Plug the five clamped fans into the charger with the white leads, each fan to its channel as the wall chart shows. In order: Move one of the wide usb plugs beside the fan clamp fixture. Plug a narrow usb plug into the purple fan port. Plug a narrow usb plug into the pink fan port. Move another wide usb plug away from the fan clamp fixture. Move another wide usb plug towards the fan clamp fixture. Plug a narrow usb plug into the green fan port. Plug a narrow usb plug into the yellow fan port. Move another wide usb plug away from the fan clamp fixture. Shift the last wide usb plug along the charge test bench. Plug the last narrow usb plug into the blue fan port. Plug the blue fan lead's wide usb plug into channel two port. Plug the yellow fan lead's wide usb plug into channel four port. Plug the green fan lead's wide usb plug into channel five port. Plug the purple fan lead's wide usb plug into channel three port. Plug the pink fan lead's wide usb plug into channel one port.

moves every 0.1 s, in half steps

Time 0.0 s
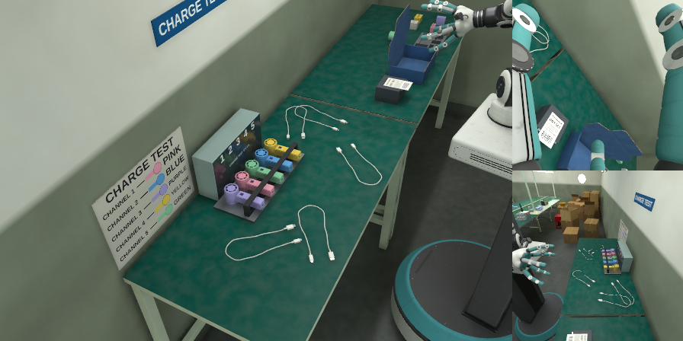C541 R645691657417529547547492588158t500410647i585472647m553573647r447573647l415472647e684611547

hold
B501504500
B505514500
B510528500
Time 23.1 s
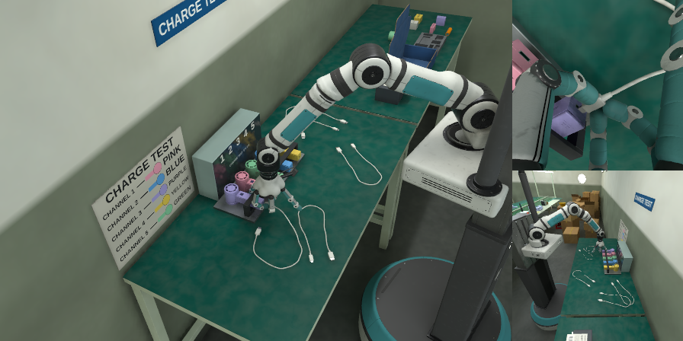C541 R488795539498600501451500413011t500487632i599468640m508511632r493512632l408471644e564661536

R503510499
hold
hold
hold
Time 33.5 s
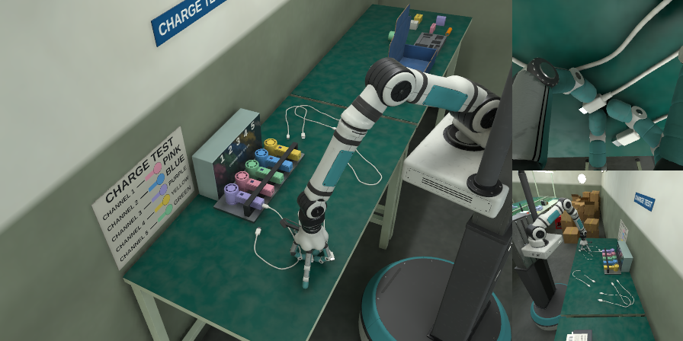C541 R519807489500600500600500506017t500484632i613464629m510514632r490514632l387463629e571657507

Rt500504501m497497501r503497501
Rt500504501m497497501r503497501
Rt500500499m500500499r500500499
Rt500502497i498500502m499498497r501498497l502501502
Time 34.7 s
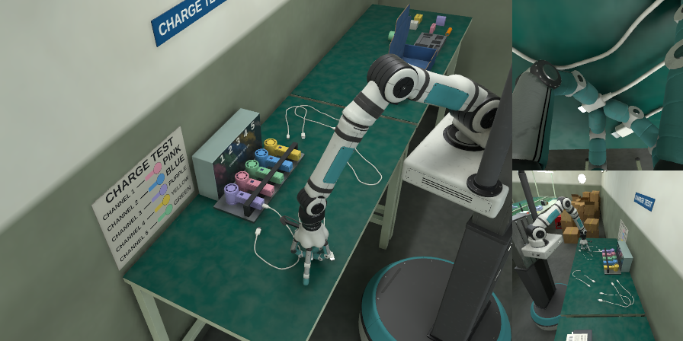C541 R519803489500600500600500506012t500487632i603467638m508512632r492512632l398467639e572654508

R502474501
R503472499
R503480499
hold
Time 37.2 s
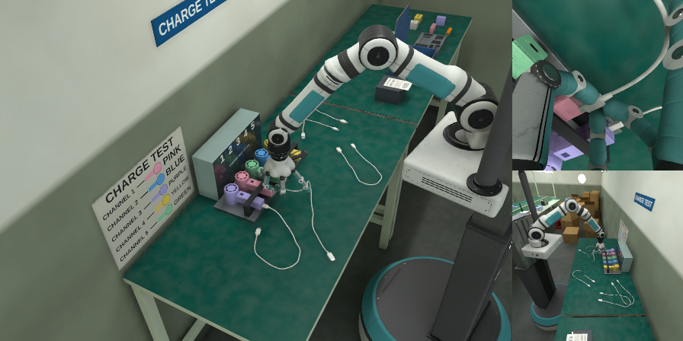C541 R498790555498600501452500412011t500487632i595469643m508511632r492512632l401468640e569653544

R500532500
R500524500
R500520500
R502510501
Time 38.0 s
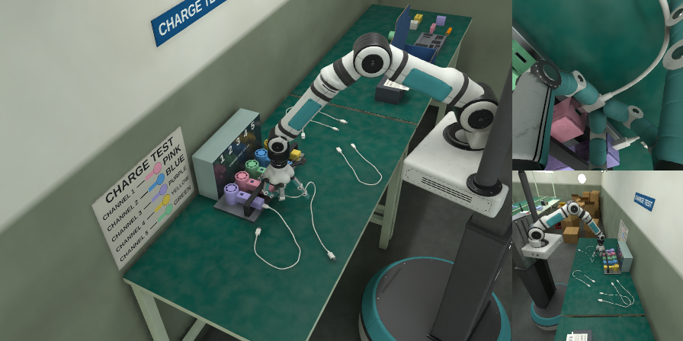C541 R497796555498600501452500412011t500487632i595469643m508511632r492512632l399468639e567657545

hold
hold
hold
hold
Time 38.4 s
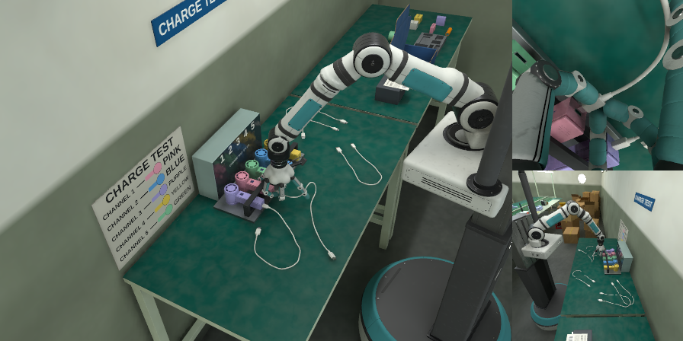C541 R497796555498600501452500412011t500487632i595469643m508511632r492512632l399468639e567657545

R499500497
R494502498498502499500
R494502500
R496500501
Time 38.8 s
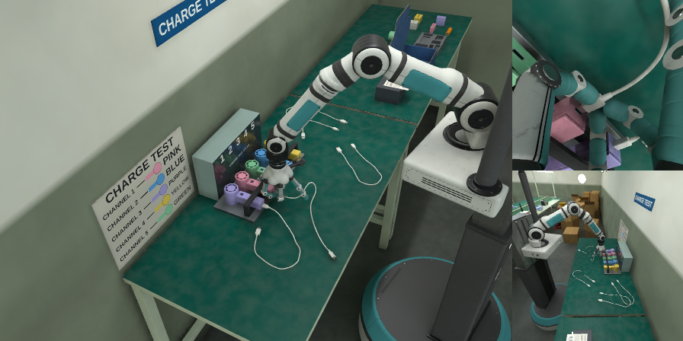C541 R496797555498600501451500413011t500487632i595469643m508511632r492512632l400468640e566659545

R497498501500500500500
R499500502
R497500501
R497498503
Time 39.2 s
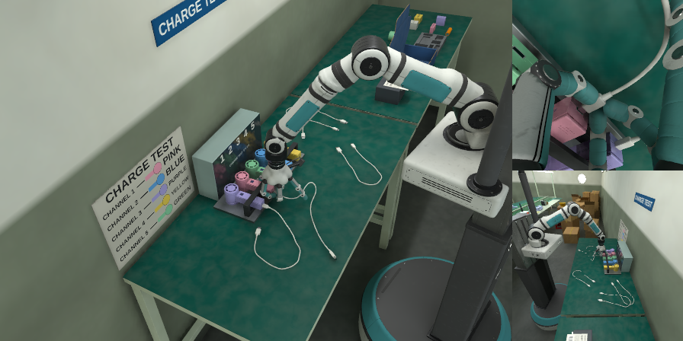C541 R495797555498600501451500413011t500487632i595469643m508511632r492512632l400468640e566660545

R497496503
hold
hold
hold
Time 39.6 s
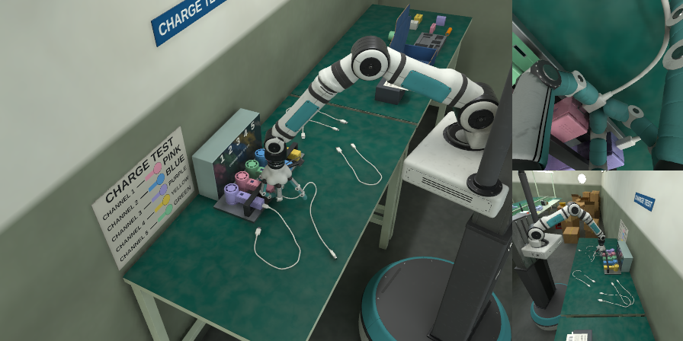C541 R495797555499600501451500413011t500487632i595469643m508511632r492512632l401468640e565660545

hold
hold
hold
hold
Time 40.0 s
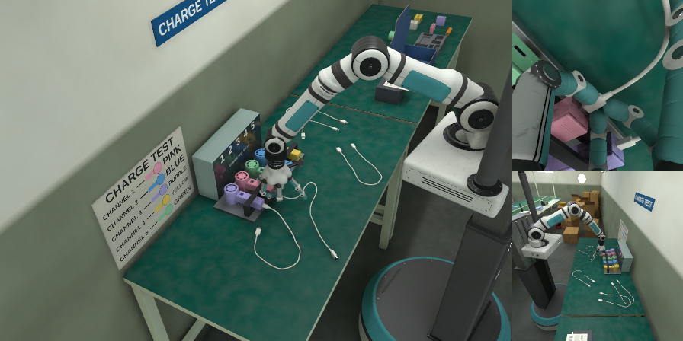C541 R495797555499600501451500413011t500487632i595469643m508511632r493512632l401468640e565660545

hold
hold
R497494503t500508494m496494495r504494495
R495492503t500510493m495493494r505492494
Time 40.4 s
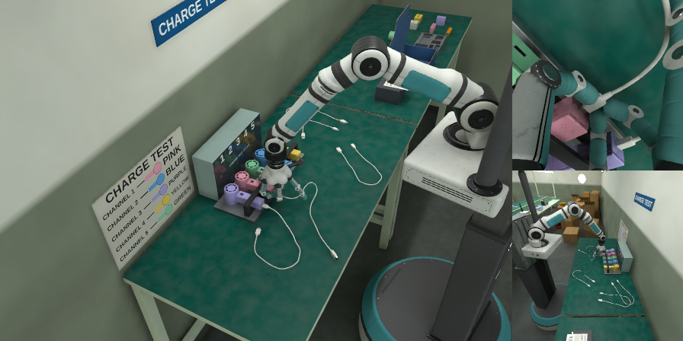C541 R495797555499600501451500413011t500487632i595469643m509511632r493512632l401468640e565660545

R494492505
R494492505
Rm494493493
R495494503
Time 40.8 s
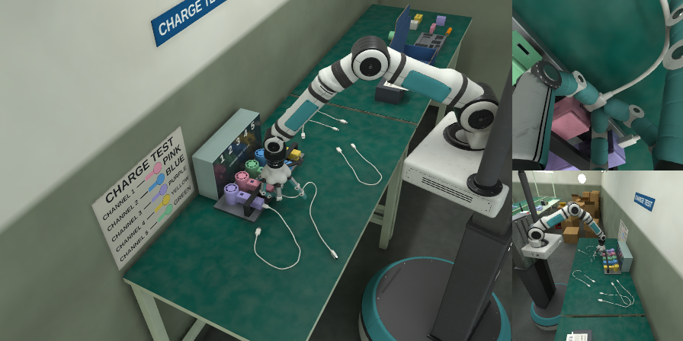C541 R495797556499600501451500413011t500487632i595469643m509511632r494512632l401468640e565660545

hold
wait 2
R492494504t500512491m493491492r504490493
hold
R490492505m492491492
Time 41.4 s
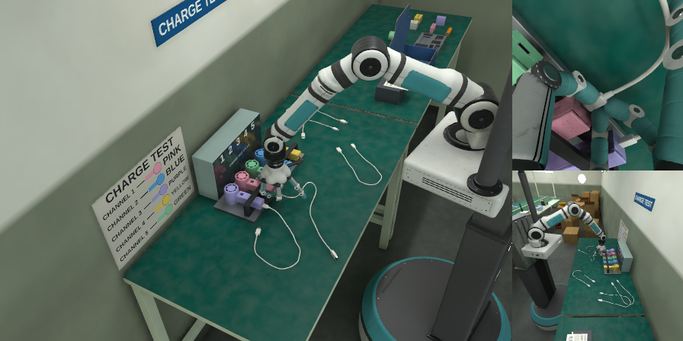C541 R495797556499600501451500413011t500487632i595469643m509511632r495512632l401468640e565660545

R490492505r504490492
R487492507
R487492507
hold
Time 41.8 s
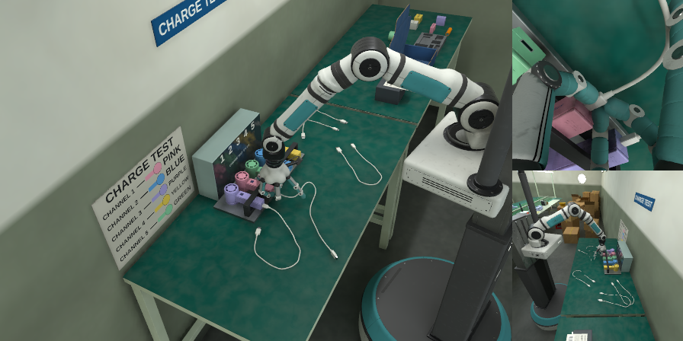C541 R494797556499600501451500413011t500487632i595469643m510511632r495512632l401468640e565661545

hold
hold
R490494505
R488494505
R487494507
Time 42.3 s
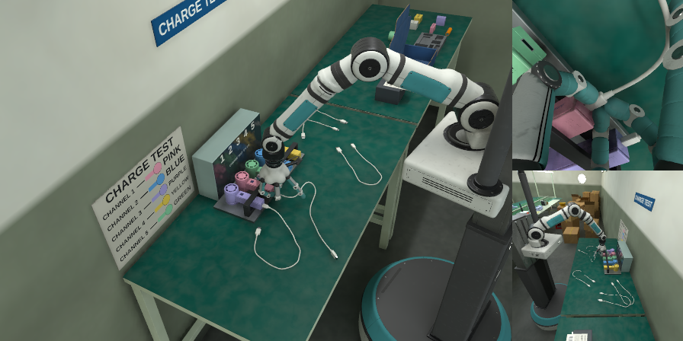C541 R494797556499600501451500413011t500487632i595469643m510511633r496512632l401468640e565661545

R486494506
R485494508
R485494508
R485492508
hold
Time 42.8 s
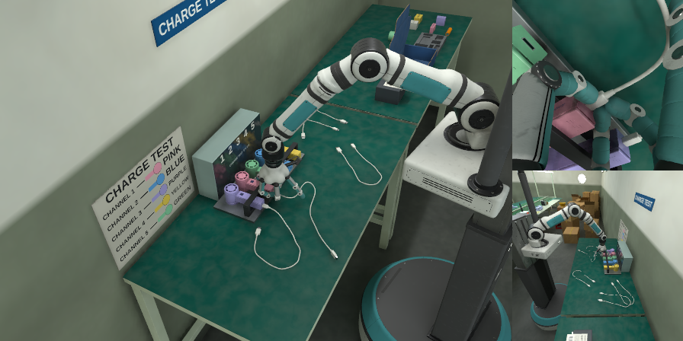C541 R493797556499600501451500413011t500487633i595469643m511511633r497511631l401468640e565662545

hold
R490494505
R495496503
R497496501
R502498501t500513490r503491493
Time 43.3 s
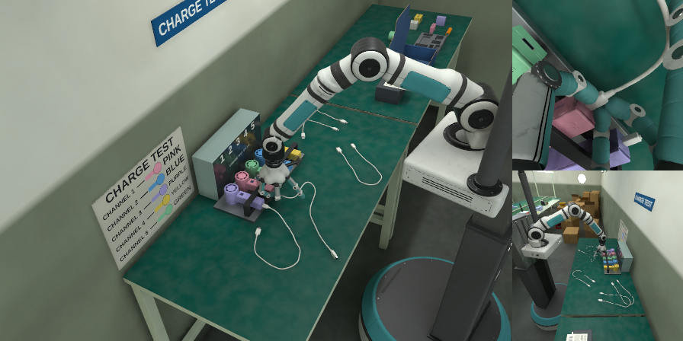C541 R493797556499600501451500413011t500487633i595469643m510511633r497511631l401468640e565661545

R502498501t500508493i504499497m493494493r500495495l496499497
Rt500499497i509497494m498501497r496501499l492497494
Rt500493500i515495488m502505499r493506501
Rt500491501i514496489m503506500r492506502l488496490
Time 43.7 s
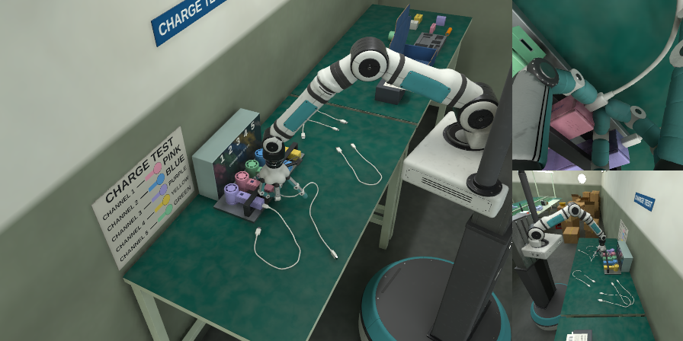C541 R494797556498600501451500413017t500483631i606466635m510514631r494515630l395466636e565661545

Rt500492502i508497493m503505501r491506503
Rt500497501i505498496r492504503
Rm500501501r493501502
Rt500501500r495500501
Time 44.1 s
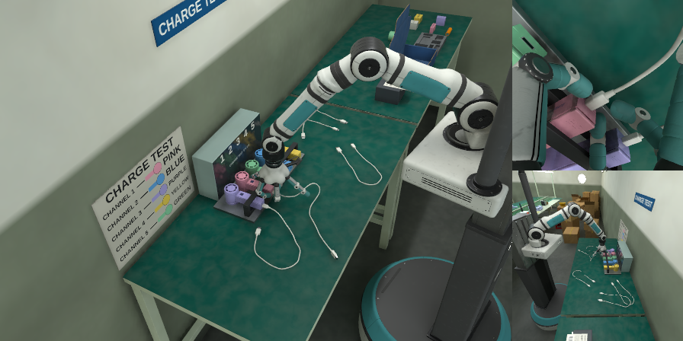C541 R493797556498600501451500413029t500478633i612463630m513518633r485520634l388464630e565661545

Rr497499500
Ri501500499r499498500
Rr500498499
Rr501497499
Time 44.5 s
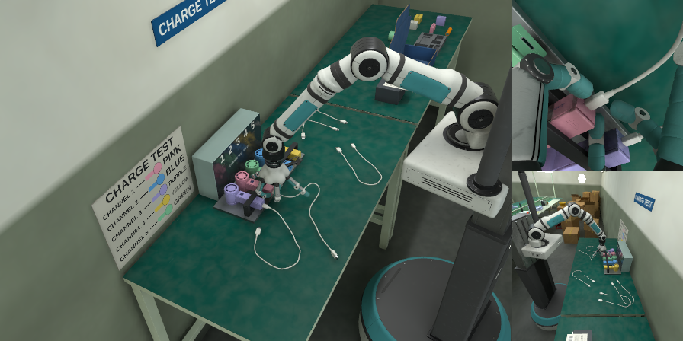C541 R493797556498600501451500413029t500479633i611464631m512518633r484519634l388464630e565661545

Rr502497499
Ri502499498
Rr502497498
Rr503497498
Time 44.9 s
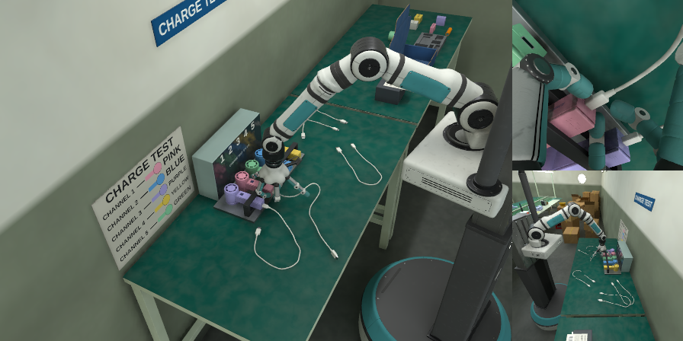C541 R493797556498600501451500413028t500479633i612463630m512518633r485519634l388464630e565661545

Ri501500499r503496498
Rr503496498
Rr503496498
Rr503495497
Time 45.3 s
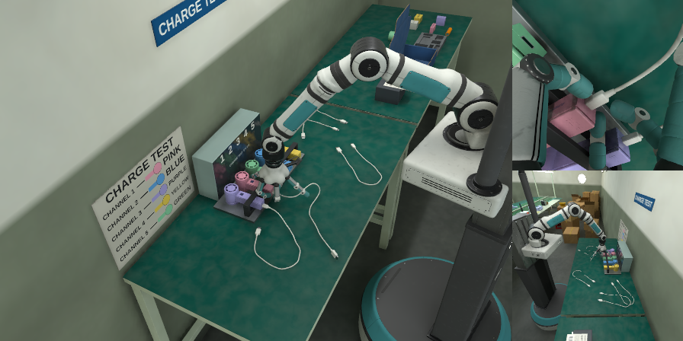C541 R493797556498600501451500413028t500479633i611464631m512518633r487518634l388464630e565661545

Ri502499498
hold
Rr503495497
Ri501500499r503495496
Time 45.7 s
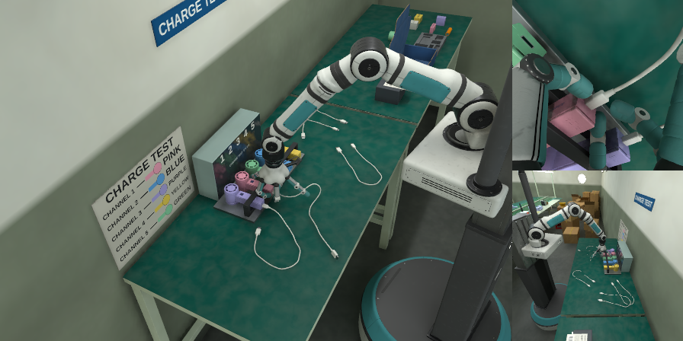C541 R493797556498600501451500413027t500479633i613463629m512518633r487518634l388464630e565661545

hold
Rr503494496
hold
Rr502494496
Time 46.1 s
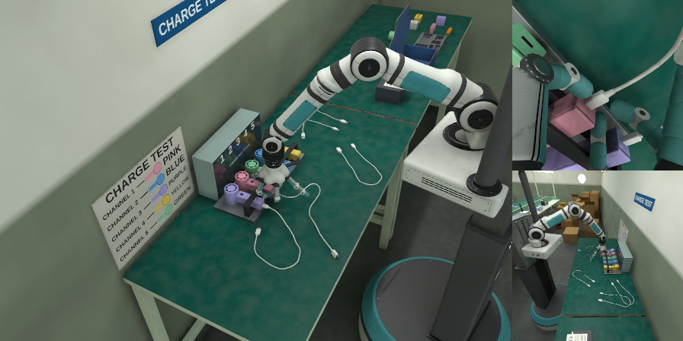C541 R493797556498600501451500413027t500479633i611464631m512518633r488518633l388464630e565661545

hold
hold
hold
Rr502493496
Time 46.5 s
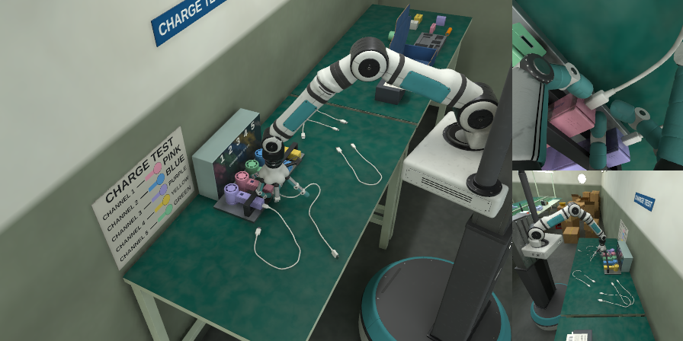C541 R493797556498600501451500413027t500479633i611464631m512518633r488518633l388464630e565661545

hold
Rr502493495
hold
hold
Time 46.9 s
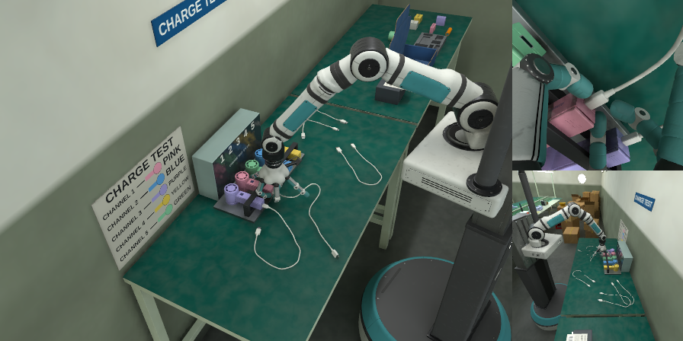C541 R493797556498600501451500413027t500479633i611464631m512518633r488518633l388464630e565661545

hold
Rr502493495
Rr502492495
hold
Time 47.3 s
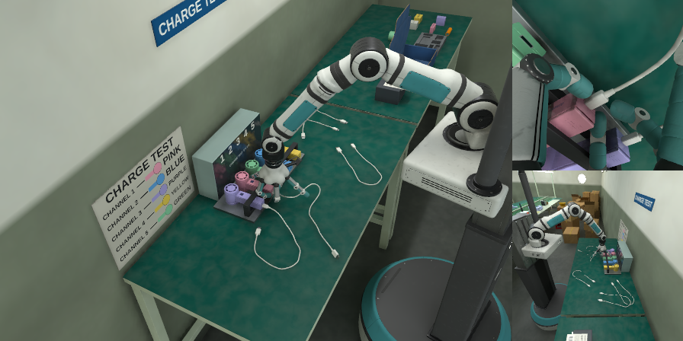C541 R493797556498600501451500413027t500479633i611464631m512518633r488518633l388464630e565661545

hold
hold
hold
hold
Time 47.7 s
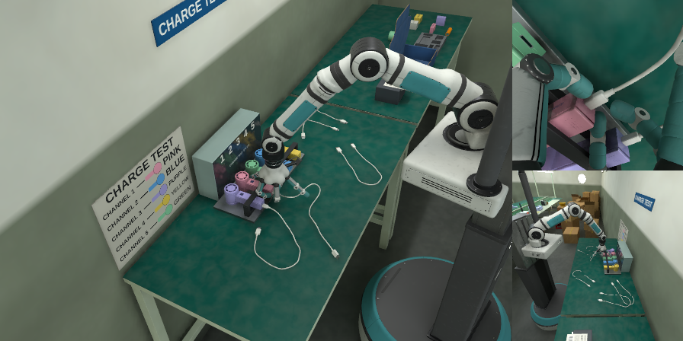C541 R493797556498600501451500413027t500479633i611464631m512518633r487518633l388464630e565661545

hold
hold
hold
hold
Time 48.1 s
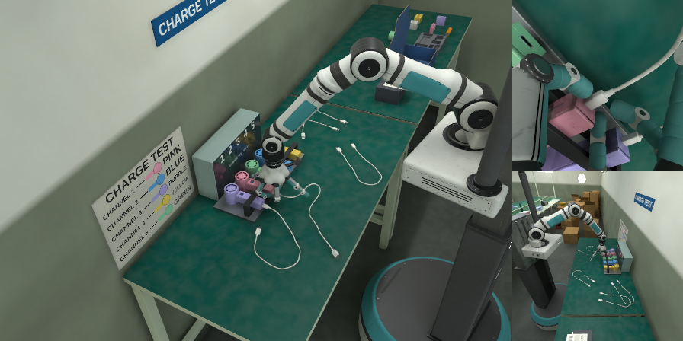C541 R493797556498600501451500413027t500479633i611464631m512518633r487518633l388464630e565661545

Rr503491495
hold
hold
Rr503491494
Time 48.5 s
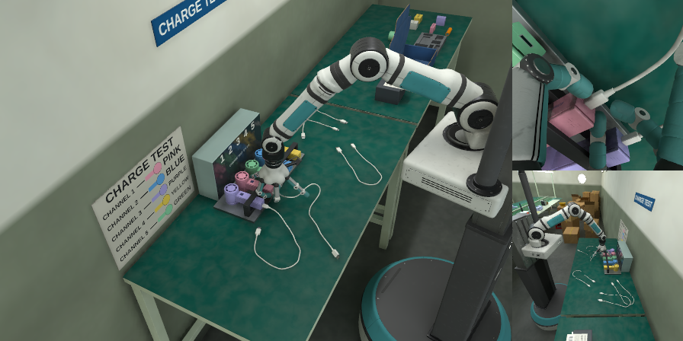C541 R493797556498600501451500413027t500479633i611464631m512518633r488517633l388464630e565661545

hold
hold
hold
hold
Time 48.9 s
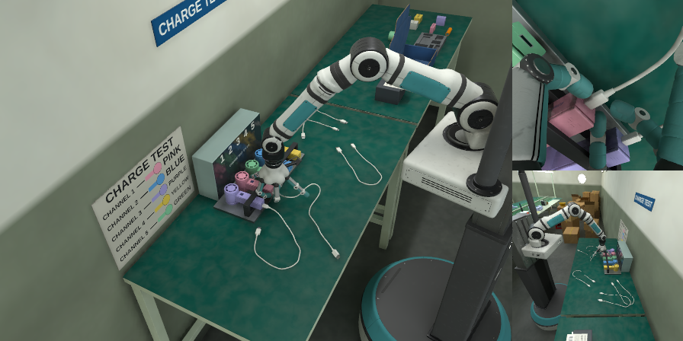C541 R493797556498600501451500413027t500479633i611464631m512518633r488517633l388464630e565661545

hold
hold
hold
hold
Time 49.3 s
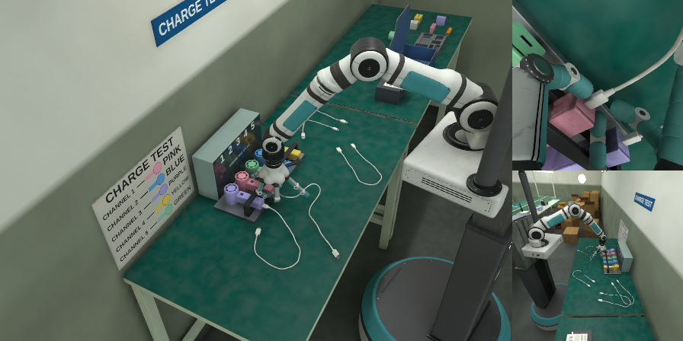C541 R493797556498600501451500413027t500479633i611464631m512518633r488517633l388464630e565661545

hold
Rr502491493
hold
hold
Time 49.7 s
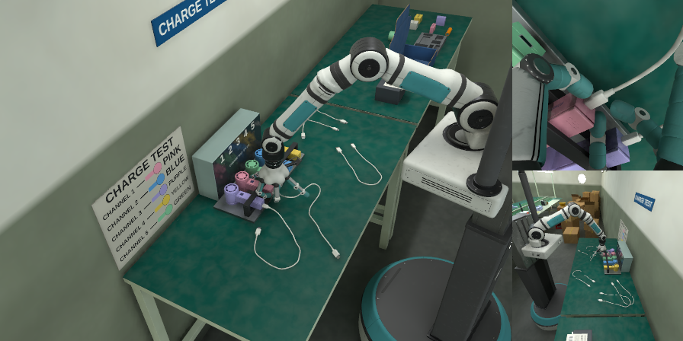C541 R493797556498600501452500413027t500479633i611464631m512518633r488517633l388464630e565661545

hold
hold
hold
hold
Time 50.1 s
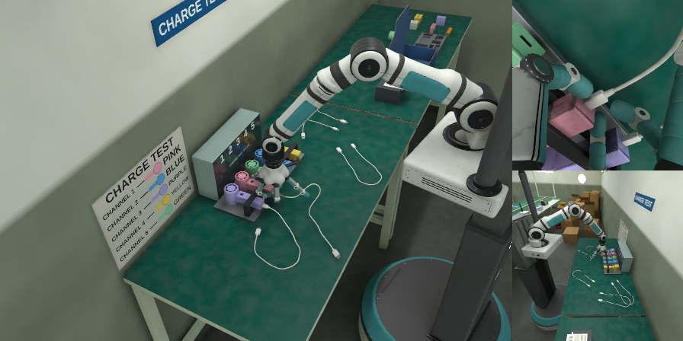C541 R493797556498600501452500413027t500479633i611464631m512518633r488517632l388464630e565661545

hold
hold
hold
hold
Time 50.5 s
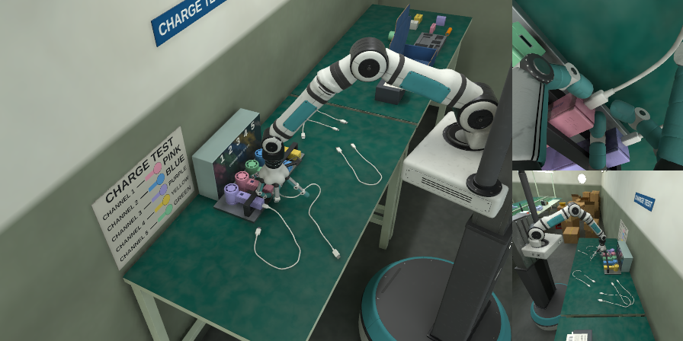C541 R493797556498600501452500413027t500479633i611464631m512518633r488517632l388464630e565661545

Rr503490494
hold
hold
hold
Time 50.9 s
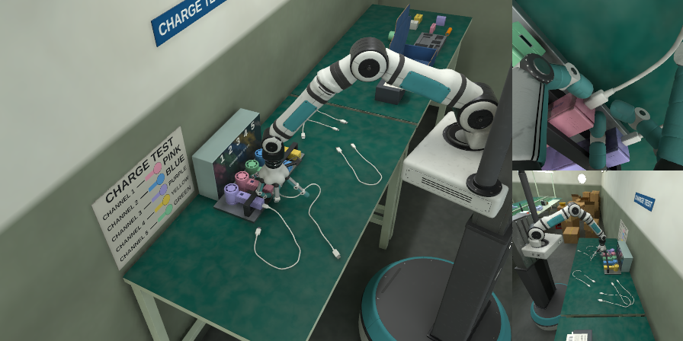C541 R493797556498600501452500413027t500479633i611464631m512518633r488517633l388464630e565661545

hold
hold
hold
hold
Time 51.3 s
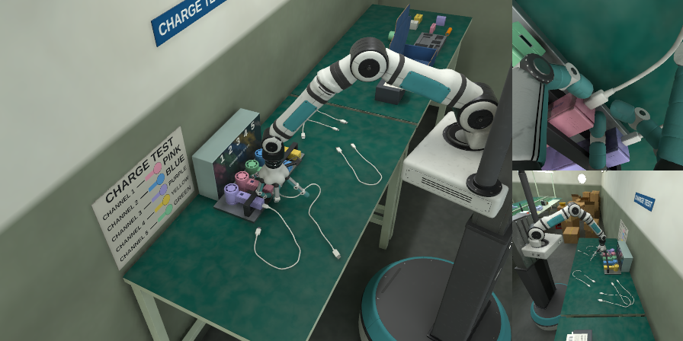C541 R493797556498600501452500413027t500479633i611464631m512518633r488517633l388464630e565661545

hold
hold
hold
hold
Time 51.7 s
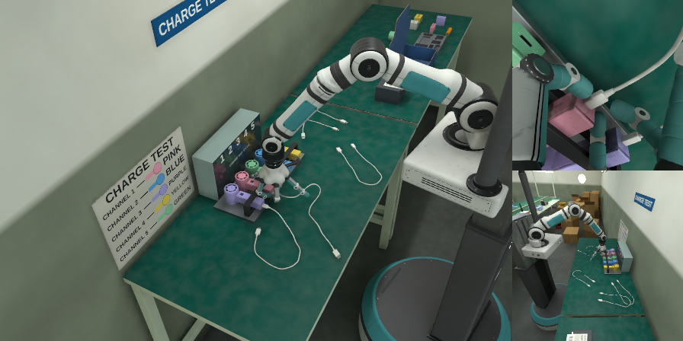C541 R493797556498600501452500413027t500479633i611464631m512518633r488517633l388464630e565661545

Rr502490493
hold
hold
hold
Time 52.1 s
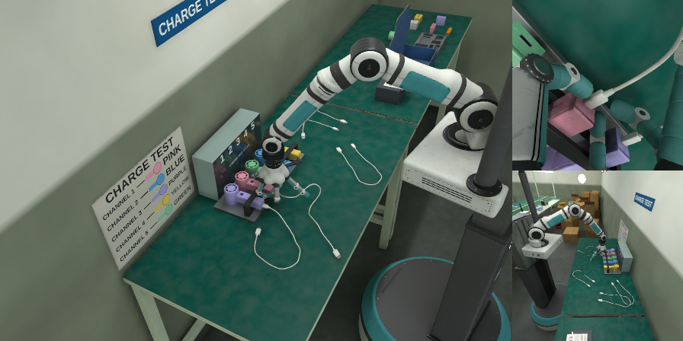C541 R493797556498600501452500413027t500479633i611464631m512518633r487517633l388464630e565661545

hold
hold
hold
hold
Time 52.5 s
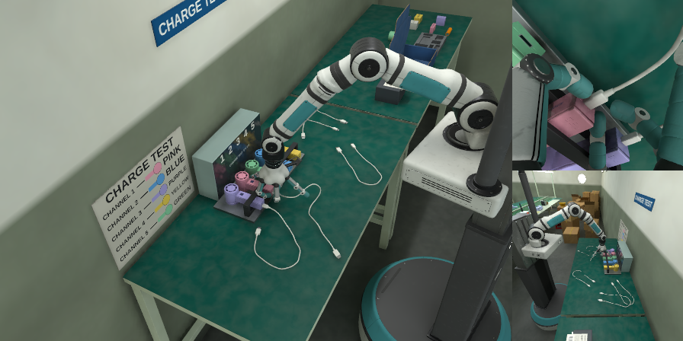C541 R493797556498600501452500413027t500479633i611464631m512518633r487517633l388464630e565661545

hold
hold
Rr503490493
hold
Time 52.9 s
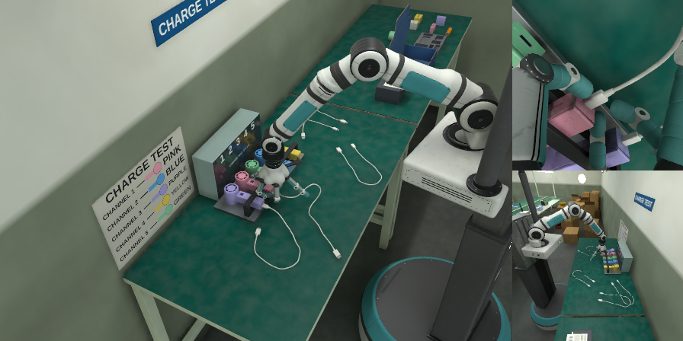C541 R493797556498600501452500413026t500479633i611464631m512518633r488517633l388464630e565661545

hold
hold
hold
hold
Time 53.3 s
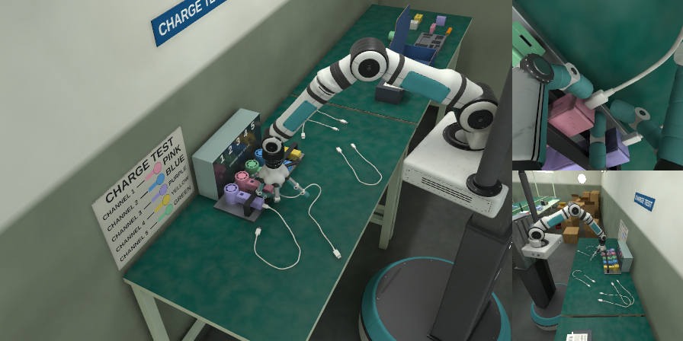C541 R493797556498600501452500413026t500479633i611464631m512518633r488517633l388464630e565661545

hold
R508476502
R508454501t500498500m501501500r502492494
R516440490500504500500r501492494
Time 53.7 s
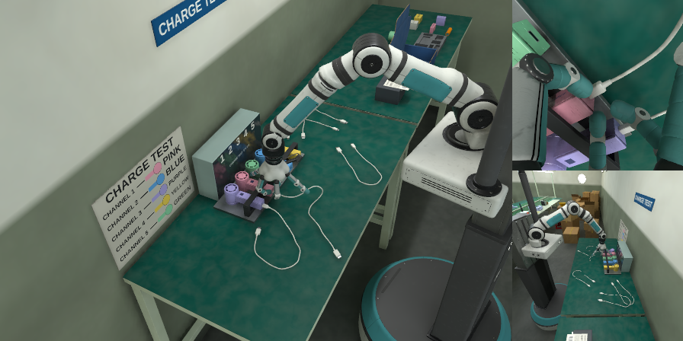C541 R494791555498600501451500413026t500478633i611464631m513518633r488516632l388464630e567658545

R527444475500512500500
R545456443498522499500r499502501
R563470413498530499500r498507505
R574474400498534499500r498508505
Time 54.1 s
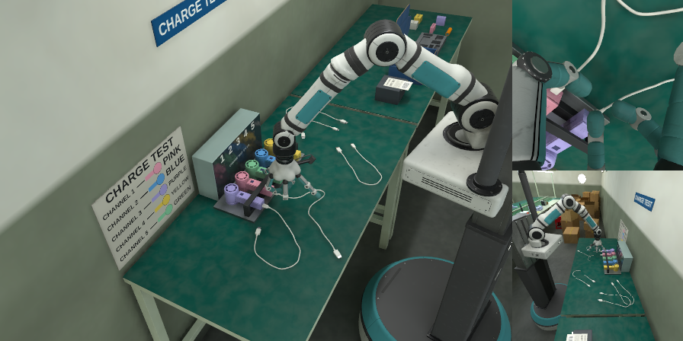C541 R504783542498600501437499423027t500477633i611464631m513518633r487515631l388464630e573646539

R579474397498536499500
R579474397497534501500
R579476397497532501500
R579480397497534501500
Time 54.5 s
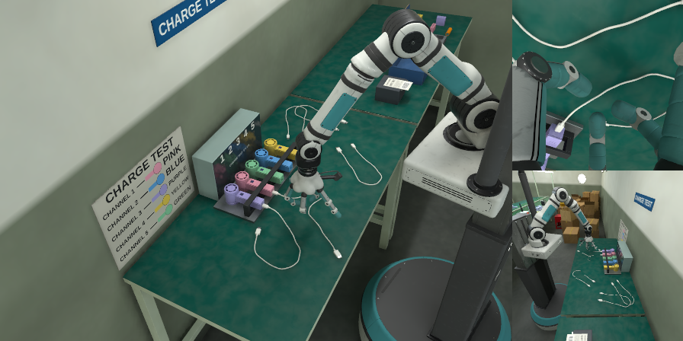C541 R520778520497600500419498441030t500477633i611464631m513518633r487518632l388464630e583635528

R578494399497534501500
R568530412496536499500
R556566428497538495500
R545576445498530493500
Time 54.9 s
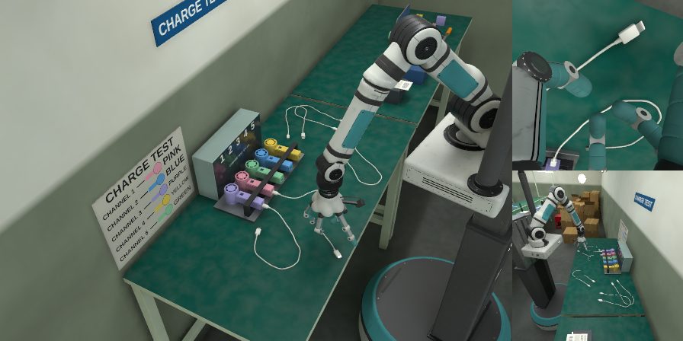C541 R534787502499600500406499465030t500477633i611464631m513518633r487518632l388464630e585635518

R535564456499518496500
R527546467
R524530472
R516514484
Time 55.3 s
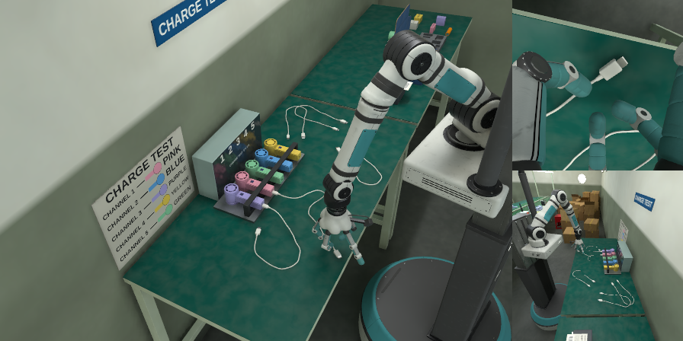C541 R539796495500600501405500470030t500477633i611464631m513518633r487518632l388464630e581641511

hold
hold
hold
R504510493500498500500
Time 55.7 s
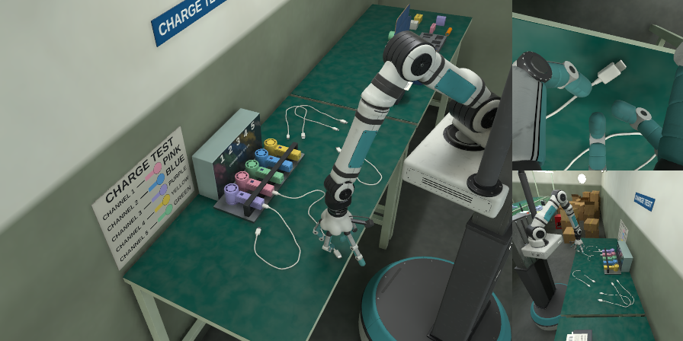C541 R539797495500600500405500469030t500477633i611464631m513518633r486518632l388464630e581642510

R507524485500496500500
R508530482500494500500
R507528485500494500500
R505522491
